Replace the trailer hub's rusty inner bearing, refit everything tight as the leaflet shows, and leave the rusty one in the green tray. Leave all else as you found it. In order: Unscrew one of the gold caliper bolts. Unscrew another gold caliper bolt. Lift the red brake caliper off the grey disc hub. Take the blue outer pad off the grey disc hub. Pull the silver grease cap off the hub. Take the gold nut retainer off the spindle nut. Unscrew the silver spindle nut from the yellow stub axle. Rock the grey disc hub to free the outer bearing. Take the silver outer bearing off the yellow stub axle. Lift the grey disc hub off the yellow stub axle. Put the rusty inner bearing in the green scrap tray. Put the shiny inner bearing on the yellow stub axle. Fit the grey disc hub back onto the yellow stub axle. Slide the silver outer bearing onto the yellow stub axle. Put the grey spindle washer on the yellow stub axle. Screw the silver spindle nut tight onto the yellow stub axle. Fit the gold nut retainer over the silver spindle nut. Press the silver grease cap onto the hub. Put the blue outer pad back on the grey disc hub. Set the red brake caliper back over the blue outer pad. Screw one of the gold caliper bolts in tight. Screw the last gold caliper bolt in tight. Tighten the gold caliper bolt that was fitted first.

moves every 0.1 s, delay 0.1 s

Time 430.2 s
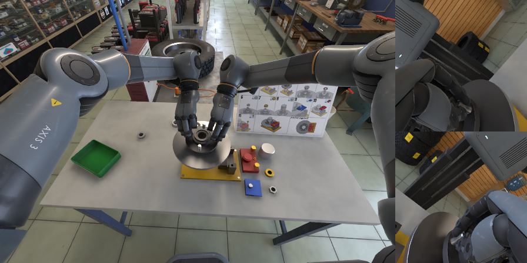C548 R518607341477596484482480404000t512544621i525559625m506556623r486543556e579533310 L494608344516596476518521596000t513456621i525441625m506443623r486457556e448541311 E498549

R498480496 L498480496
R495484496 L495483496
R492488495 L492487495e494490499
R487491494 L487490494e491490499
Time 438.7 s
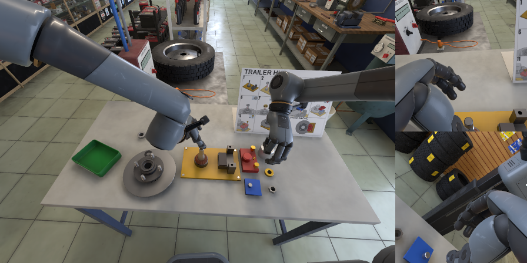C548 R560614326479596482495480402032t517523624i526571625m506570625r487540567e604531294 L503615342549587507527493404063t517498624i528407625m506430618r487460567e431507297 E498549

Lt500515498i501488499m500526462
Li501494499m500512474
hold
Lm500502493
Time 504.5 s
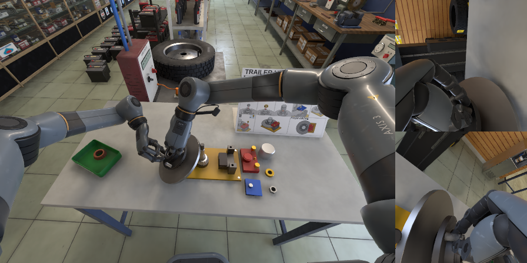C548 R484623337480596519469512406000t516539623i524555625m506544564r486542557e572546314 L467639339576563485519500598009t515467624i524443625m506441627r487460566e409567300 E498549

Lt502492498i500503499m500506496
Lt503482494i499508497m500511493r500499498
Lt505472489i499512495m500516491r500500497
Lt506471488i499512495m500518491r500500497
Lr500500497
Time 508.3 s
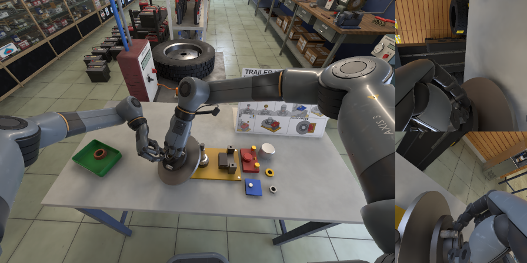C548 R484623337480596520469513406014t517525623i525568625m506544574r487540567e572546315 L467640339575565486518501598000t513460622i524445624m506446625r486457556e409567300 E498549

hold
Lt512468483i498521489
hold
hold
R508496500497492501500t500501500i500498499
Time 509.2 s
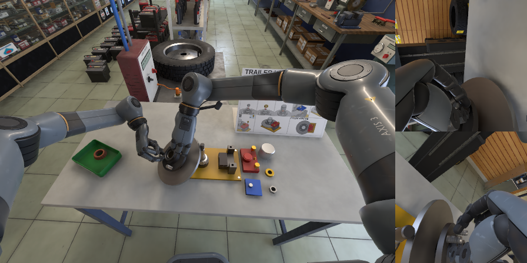C548 R490621337476597509486505401008t517529623i525563624m506544574r487541566e572548315 L467640339575565486518501598000t514460622i524445624m506446625r486457556e409567300 E498549

R514504500
R511506500
R508507500
R507508500
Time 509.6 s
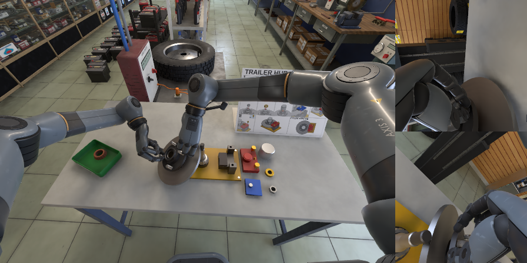C548 R494624338476597508486505401013t517526624i525567625m506544575r487540567e575549314 L467640339575565486518501598000t514460622i524445624m506446625r486457556e409567300 E498549

R507507500
R505504500500500500500
hold
hold
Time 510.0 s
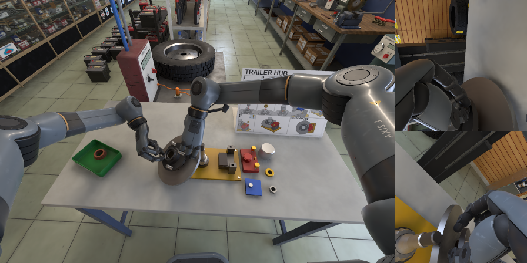C548 R495626338476597508486505401013t517526624i525567625m506544575r487540567e576550314 L467640339575565486518501598000t514460622i524445624m506446625r486457556e409567300 E498549

hold
R502502500
R501504501500501501500
R500504501
R500504500500501500500
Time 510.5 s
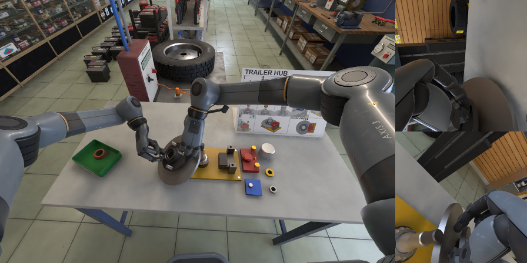C548 R495627338476597508485505401013t517526624i525567625m506544575r487540567e575551314 L467640339575565486518501598000t514460622i524445624m506446625r486457556e409567300 E498549

R499504500e496499502
R499503500
R498502500
R498502499 Lt507468483i499517492m500517489
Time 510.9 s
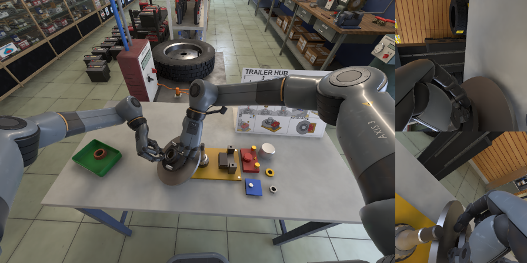C548 R493628339476597509485505401013t517526624i525567625m506544575r487540567e573551315 L467640339575565486518501598000t514460622i524445624m506445625r486457556e409566300 E498549

R500501499
hold
hold
R501500499
R499501499
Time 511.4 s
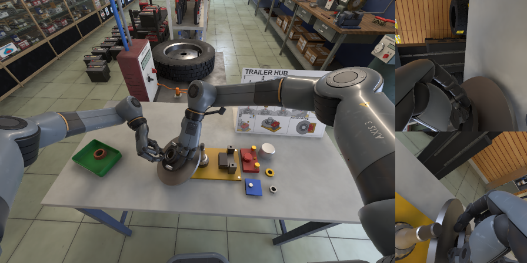C548 R492629339476597509485505401013t517526624i525567625m506544575r487540567e573551315 L467640339575565485518501598000t513460622i524444624m506445625r486457556e409566300 E498549

R498501499
R498501500
R497500500
R496498499i500500501
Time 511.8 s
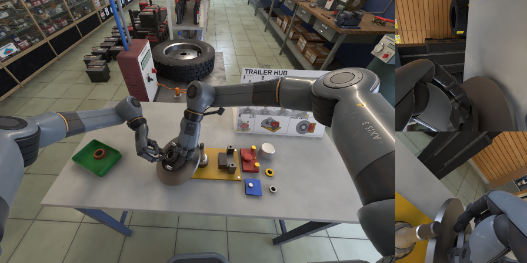C548 R491629339476597508485505401013t517526624i525567625m506544575r487540567e571551315 L466640339574565485518501598000t513460622i524444624m506445625r486457556e409566300 E498549

R495497499 L510495500500500497500
R494496499
hold
R494497499
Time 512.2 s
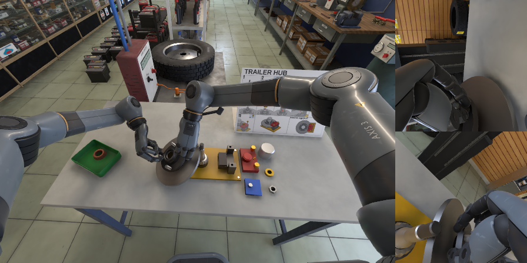C548 R491629338477597508486505401013t517526624i525567625m506544575r487540567e570551315 L466640339574566485518502598000t513460622i524444624m506445625r486457556e409566300 E498549

hold
hold
R498496499499501503500
R501496499i500500499
R504495499499501503500i500500499
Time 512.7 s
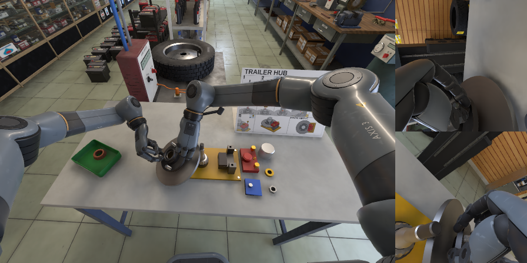C548 R492629338476597507485504401013t517526624i525567625m506544575r487540567e572551315 L466640339574566485518502598000t513460622i524444624m506445625r486457556e409566300 E498549

R506495499499501503500t500498500i500502499
R506493499499501503500t500497500i500503500
R506491498499501502500 L510495500
R503489499
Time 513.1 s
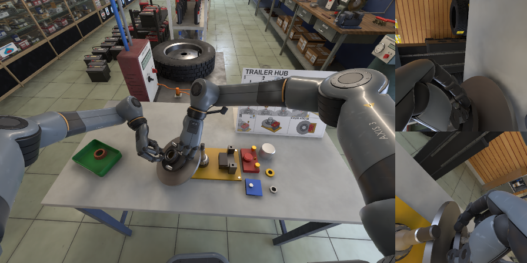C548 R493626338472596506484502401017t517523624i526570625m506544575r487540567e575551314 L467640339574566485518501598000t513460622i524444624m506445625r486457556e410567300 E498549

R498489498500502501500
R494493496500509504500 L510495500
R493498495500516506500
R494502494501520507500
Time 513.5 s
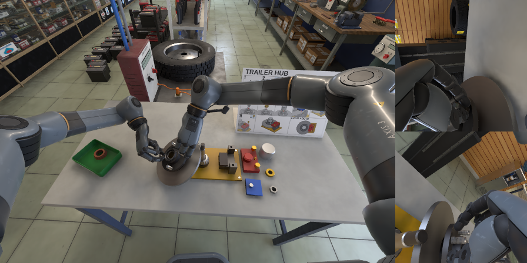C548 R490623337469595510471501404018t517523624i526570625m506544575r487540567e580550313 L467640339574565485518501598000t513460622i524444624m506445625r486457556e410567300 E498549

R495503494502520507500
R498502496501513505500
R501500498
hold
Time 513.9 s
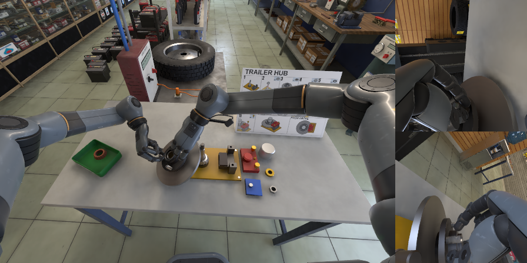C548 R488624336466592518453500412018t517523624i526570625m506544575r487540567e586552311 L467640339574566485518501598000t513460622i524444624m506445625r486457556e410566300 E498549

R502500499500500501500
R502500499 L510495500
Rt500503500i500498500
R502501500499497500500t500505499i500497499
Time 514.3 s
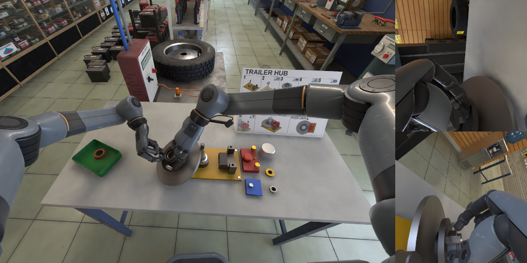C548 R488624336465592518453500412017t517523624i526570625m506544575r487540567e586552310 L467640339574566485518501598000t513460622i524444624m506445625r486457556e410566300 E498549

R502503500497494500500t501514497i499488497m500500497r500500498
R501504500496493500500t500502500i500499500m500500499r500500499
R501504501496493500500t501509498i500492498m500500499r500500498
R502504500496493500500t499494502i500504502m500500502r500500501
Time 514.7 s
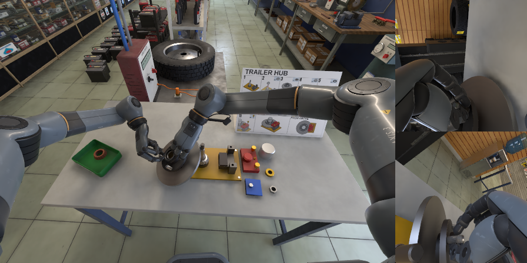C548 R487626336464593509462495408005t517532622i525563623m506544574r487540566e581555312 L467640339574566485518501598000t513460622i524444624m506445625r486457556e410566300 E498549

R502504500497493499500
Rt499493501m500500501
R503502500499499500500t501494501
Rt501494501
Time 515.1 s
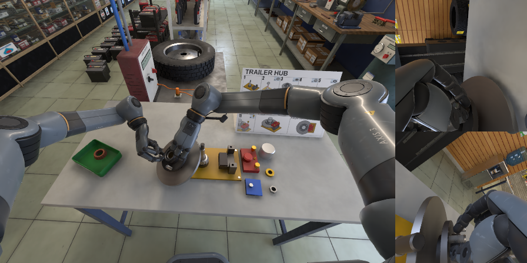C548 R487627336465593504468492405009t516530623i525566625m506544575r487540567e578556313 L467640339574566485518501598000t513460622i524444624m506445625r486457556e410567300 E498549

R504501500500500500500t501502501i499494500
Rt501503501
Rt501503501i499494500
R503501499t501504500i499494500
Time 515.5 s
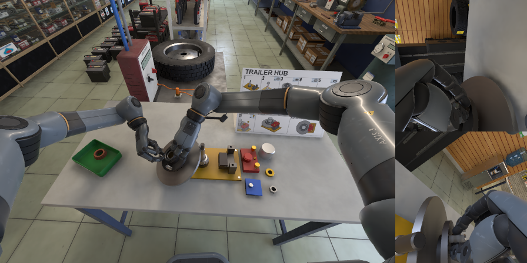C548 R487627336465593504469492405003t515532624i525561625m506544575r487540567e578556313 L467640339574566485518501598000t513460622i524444624m506445625r486457556e410567300 E498549

Rt502505500i500497500
Rt501505500i500499499
Rt501505500
Rt501505498i499491497
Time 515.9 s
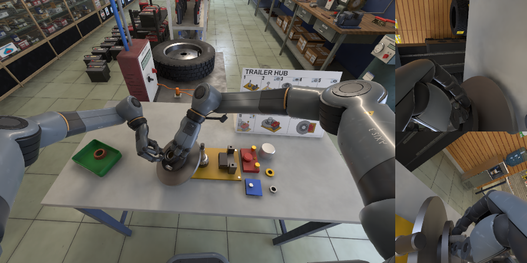C548 R487627336465594504468492405000t516536624i525560625m506544575r487540567e578556313 L467640339574566485518501598000t513460622i524444624m506445625r486457556e410566300 E498549

Rt503516494i498479492m500500497r500500498
Rt505526488i498470485r500500497
Rm500500497r500500497
Rt506528487i498470484m500500497r500500497
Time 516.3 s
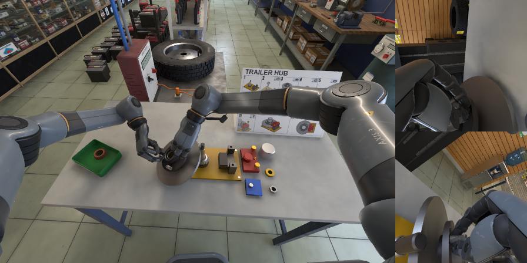C548 R487627336465594504468492406000t515538623i524556625m506544572r487540564e578556313 L467640339574565485518501598000t513460622i524444624m506445625r486457556e410566300 E498549

Rm500500497r500500497
Rm500500497r500500497
Rt508527487m500500497r500500497
R502497500 L506496499
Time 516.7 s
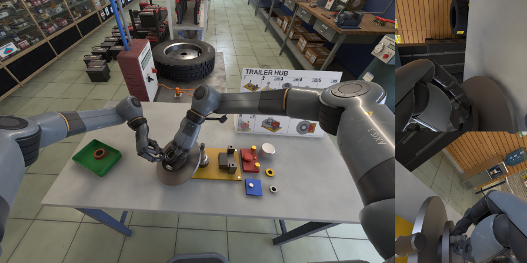C548 R487628336465594503468491406000t513539623i524555625m506544568r487540560e578557313 L467640339574565485518501598000t513460622i524444624m506445625r486457556e410566300 E498549

R500495500500499501500m500500497r500501497 L498499499
R496495500499498502500 L491500498500500499500
R492498500498497504500m500500497 L485500498499500503500
R488502500498496507500m500501498r500501499 L480501497498500506500
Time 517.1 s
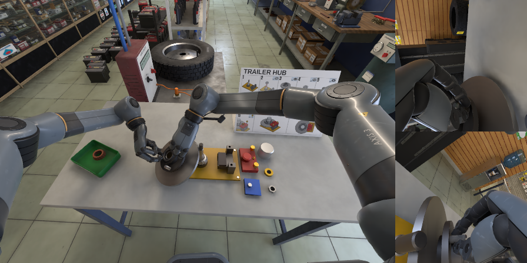C548 R483628336462592500471489405000t513539623i524555625m506544565r487541557e573559314 L463640339573567485518502598000t513460622i524444624m506445625r486457556e407566299 E498549

R485503499497495509500 L476501497498499508500
R486505500497494511500 L475497497498499509500
R485513497496494513500t507517491r500501500 L478497497498500511500
R486516498496494513500t504489506i501511506m500499511r500498510 L479499497498500513500
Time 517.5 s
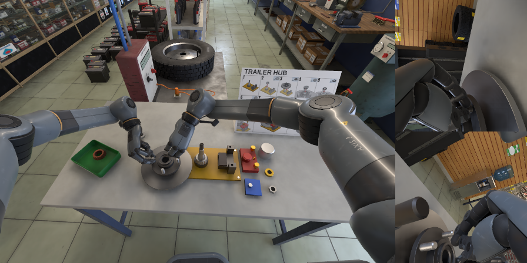C548 R477632335448585491482479404000t513551618i523542619m506545564r486542557e568568314 L455642338562577483517508598000t515460622i524446623m506442627r486457556e407564300 E498549

R485518499496495514500t504491506i501509506 L477502498498500514500e502489504
R483518499497496514500t504493505 L475503498497500514500e503492504
R484516499498497513500t505504499i499495497m500500501r500500501 L475504498497500514500e503493502
R486513500498497511500t505506498i499493497m500500497r500500497 L482502499498500512500e503495502
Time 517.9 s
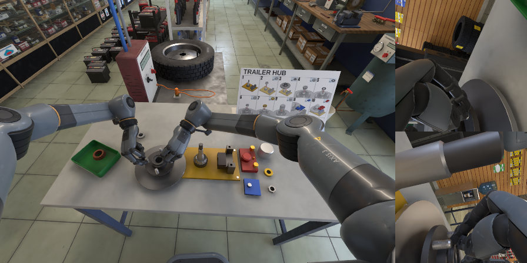C548 R470638335432571482494471405000t512548621i523545623m506544574r487540566e560580311 L446644337545587480515515598000t514454620i524449622m506448623r486457556e408560301 E498549

R500500500500500500500t504500500i500499500 L500500500500500500500t507474486i499513495
Rt503496501i500502501m500500497r500500497 Li499514495
Rt503496501i500503501m500500497r500500497 Li499514494
Rt503494502i501506502m500499499r500501499 Li499515493m500515492
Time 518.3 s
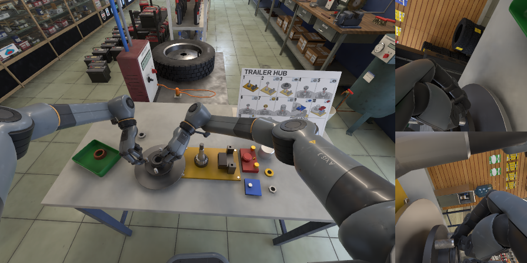C548 R470638334432571482495470405000t512548620i523545623m506544570r487540562e559580311 L446644337545587480515515598000t515454620i524449623m506448623r486457556e408561301 E498549

Rt502495502i500505502m500499502r500500502 Lt507473485m500516491
Rr500500503
Rm500500503 Li499515493
Rt502495501i501505502r500500502 Lt506479489i499511495m500512493r500499498
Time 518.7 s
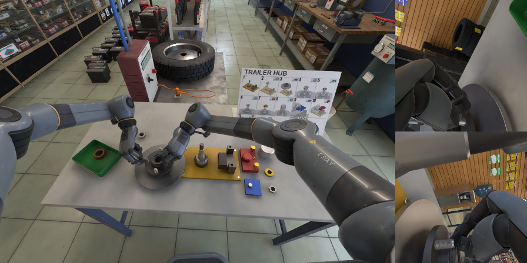C548 R470638334432571482494470405000t512547621i523546623m506543572r487540564e559580311 L446644337545587480515515598000t514454621i524449623m506449624r486457556e408561301 E498549

Rt501495501 Lt506484492i499508497m500509495
R500495500t501492502i501508503 L498496500t505491495i500502499m500503498r500501500
R500490500t501485502i501514504m500500501r500500501 L495492500t503510500i501488502m500488501r500501505
R501487500t501481501i502520503m500500502r500500501 L494489499500498499500t502526502i502476502m500476502r500501508
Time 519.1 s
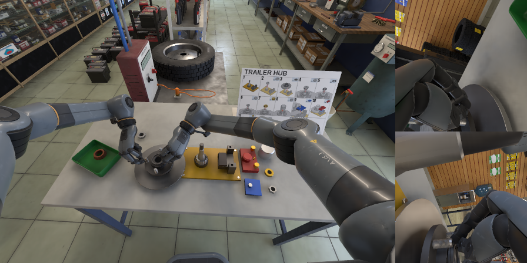C548 R470636335432571482494471405000t512540622i524553626m506543573r487540566e560579311 L445642337545587480515515598000t516456620i524446624m506446624r486458556e407560300 E498549

R501488500501499500500t501493501i501508501 L495489499500496497500t501529503i502477502m500476502r500501506
R504492502503498501500t501497501i500503499 L496491497500492495500t499520501i501485500r500501506
R507496505505497502500t502495501i501505499 L498494495500488492500t500508500m500495499r500501505
R509499507505496503500t502489500i501511499 L500497494501486490500t500502500i500499499r500501504
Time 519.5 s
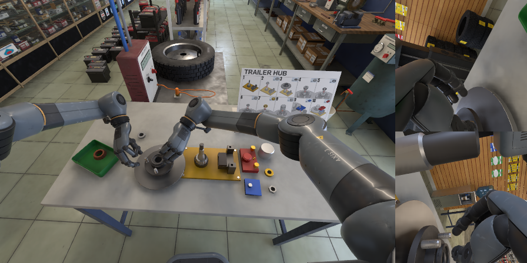C548 R472633336431571484497475403006t514530623i525563626m506543575r487540566e563576312 L444638336553583486504514599044t517483623i526423626m506423626r487459565e401558296 E498549

R510501507506495503500t502484500i502515499 L501498494502485489500
R511503508507495503500t501483500i501517499 L501498494502485489500t500499501m500501500
R511503508506495504500t501485501i501514500 L502498494503485489500
R510503507506495504500 L502498494504485490500
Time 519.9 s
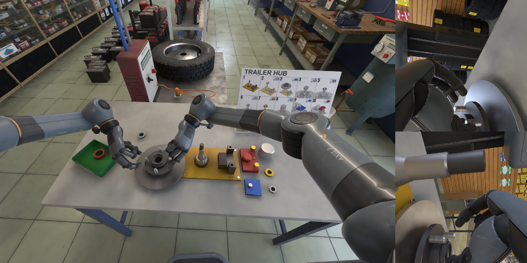C548 R477633339429568485506484401036t516511623i527583625m506543575r487540566e564575312 L445637334567574503483512598043t517483623i526423625m506423625r487460567e392559287 E498549

R509503506506495503500 L502498494504486490500t500499500i500501500
R506502504504496502500t501499500 L501499495502491493500
L500499498501496497500
R501500501
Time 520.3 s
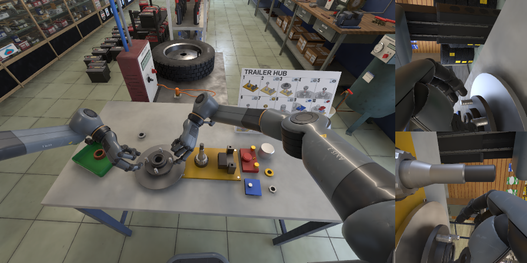C548 R479634341427567485512490401042t516506624i527586626m506543575r487540566e564575313 L446636333573567515470510595042t517482623i526424625m506424625r487460567e386559280 E498549

hold
hold
hold
R499500499 L500500499
R497500500
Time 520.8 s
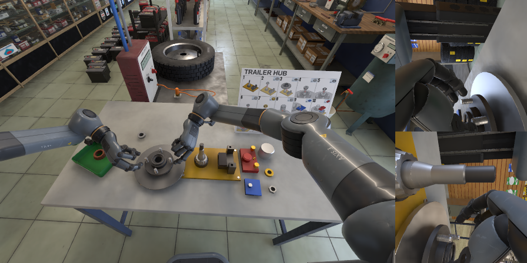C548 R479634341427567485511490401042t517506624i527586626m506543575r487540566e563575312 L446636333573567516470510595042t517482623i526424625m506424625r487460567e386559280 E498549

L500500499
hold
hold
L500500500
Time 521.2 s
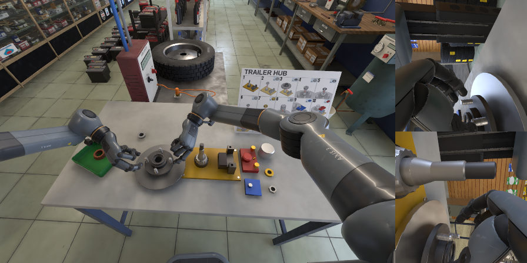C548 R479634341427567485511490401042t517506624i527586626m506543575r487540566e563575312 L446636333573567516470510595042t517482623i526424625m506424625r487460567e386559280 E498549

hold
Lt500503501i501496501m500505498
Lt499512502i501486502m500518488
Lt500522500i502477500m500530469
Lt500525497i502477497m500524460
Lt501518497m500512466
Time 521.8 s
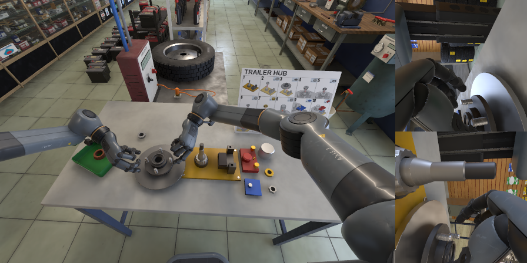C548 R479634341427567485511490401042t517506624i527586626m506543575r487540566e563575312 L446636333573567515470510595055t517499625i528405626m506450602r487460567e386559280 E498549

Lt500510498m500503486
Lm500501494
Lm500500496
R500501499 Lt500498501i499508502
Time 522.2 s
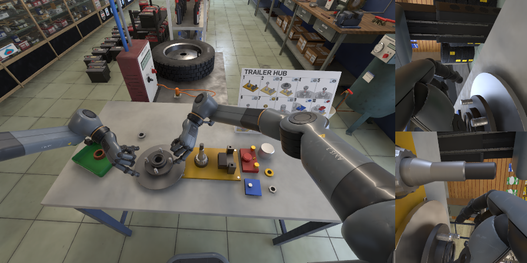C548 R479634341427567485511490401042t517506624i527586626m506543575r487540566e563575312 L446636333573567515470510595070t517513622i529395623m506456577r487460567e386559280 E498549

R501504499 L501503500t500492502i499513502
R501507500 L502506500t500489502i499515501e503499505
R501508500 L502508500t500487501i499511500e503502505
R501508500 L502507501i500503499
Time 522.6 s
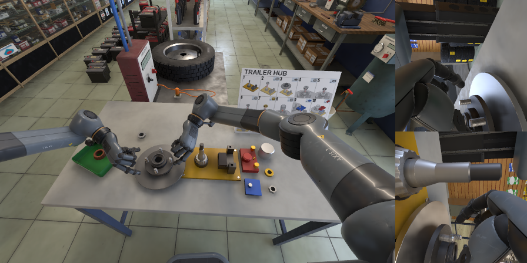C548 R479636341427567485511490401042t517506624i527586626m506543575r487540566e562577312 L446638333573567515470511595055t517505624i527410625m506456575r487460567e387559281 E498549

R501509500 L503508500i500503500
R501509499 L503507500t500496499
R502509499 L502507500t500490500i499516499m500500499r500500499
R502508500 L502507501t500500499i500501500m500500501r500500499
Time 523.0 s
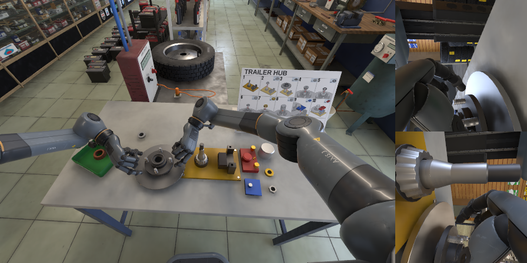C548 R479640341427567485511490401042t517506624i527586626m506543575r487540566e561579311 L447641333573567515470510595043t517495624i527415625m506456575r487460567e388561282 E498549

R501508500 L502508501t500497500i500502500m500500501
R500508500 L502507500t500502499i501493500r500500501
R500507500 L501506499r500500501
R499507500 L501506500t500501500
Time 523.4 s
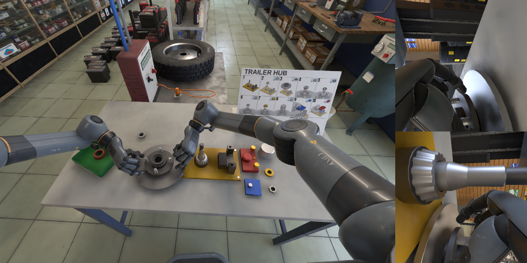C548 R480644341427567484511490401042t517506624i527586626m506543575r487540566e559580311 L448644333573567515470511595039t517492623i527417625m506456575r487460567e389563283 E498549

R499507500 L501506500
R499506499 L501506500i500499500
R500504500
hold
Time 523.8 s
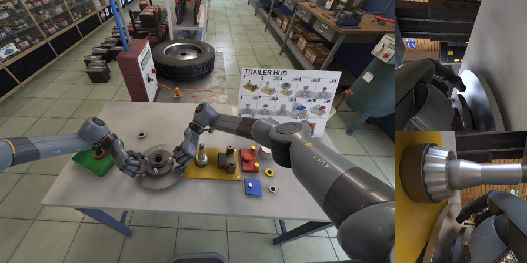C548 R479646341427567485511490401042t517506624i527586626m506543575r487540566e558582310 L448647333573567515470511595041t517493624i527415625m506456575r487460567e390565283 E498549

hold
hold
R498501499 L502502500
R496502499 L504504501
R495502499 L505504501
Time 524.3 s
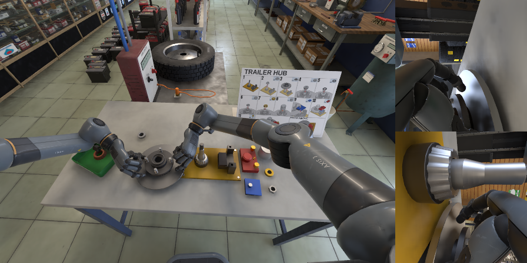C548 R479647341427567485511490401042t517506624i527586625m506543575r487540566e557582310 L449648333573567515470510595041t517493624i527414625m506456575r487460567e390565284 E498549

R494502499i500499499 L505503501
R493502498 L506502502
R493502499 L506502502
R494502499t501504500i500496500m500500499 L506502502
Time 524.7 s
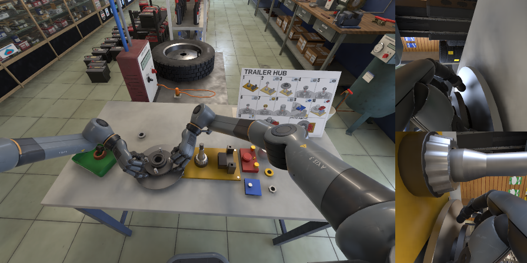C548 R476647341427567484512490401041t516506624i527585624m506543575r487540566e554583310 L451648334573567515470511595042t517493624i527414625m506456575r487460567e391566285 E498549

R494502499t501509500i500492500m500500497r500500498 L506502502
R495502499r500500497 L505502501
Rt500506500m500500497r500500497
R497502499t500504500i500496500m500500497r500500497 Lt499499500i500502501
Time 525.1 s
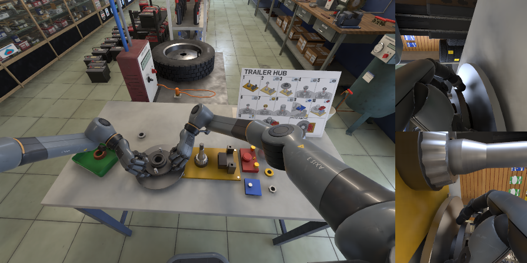C548 R475647341427567485511490401037t517509624i527582624m506543572r487540564e554583310 L452648334573567515470511595043t518494624i527413625m506456575r487460567e391566285 E498549

Rt500503500i500497500m500500497r500500497 L503502501
Rt500502500i500498500r500501498
R495501498i500499500r500501500 L505501501t499495500i499506500m500500499r500500499
R493500498t500501500m500500501r500500502 L507500502t500487500i499514499m500500497r500500497
R492497498m500500502 L508498502t500477498i498523497
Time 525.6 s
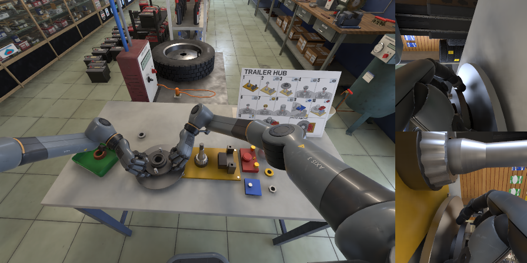C548 R475647341428567485511490401038t518508623i527583624m506543569r487541562e554583310 L453648334573567515470511595043t518494624i527414625m506456574r487460566e391566285 E498549

R492495498 L509495502t500476498i498524497m500500497r500500497
R492492498m500500502r500500501 L510493503t499480499i498520498m500500497r500500497
R492489497r500500501 L510490503t499486500i499514499m500500497r500500497
R492487497r500500501 L510488502t498490500i499510500m500500497r500500497
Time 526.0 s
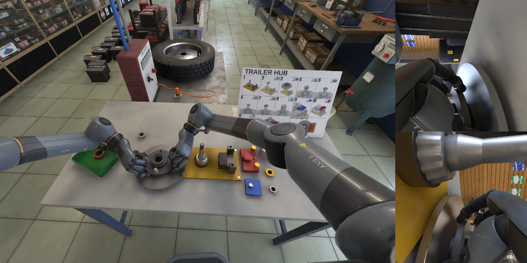C548 R474645340428568485511490401043t519505623i527587624m506543571r487541563e555581310 L453647334572568515470511595042t520494624i527415625m506456570r487460562e391565284 E498549

R493490497i499495501 L510486502t497492500i499508500m500500497r500500497
R494492497t497510500i499490500 Lt496492500i499507500m500500497
Rt497512500i499487500m500500499r500500499 Lt496492500m500500497r500499498
Lt496493500i500508500m500500499r500499500
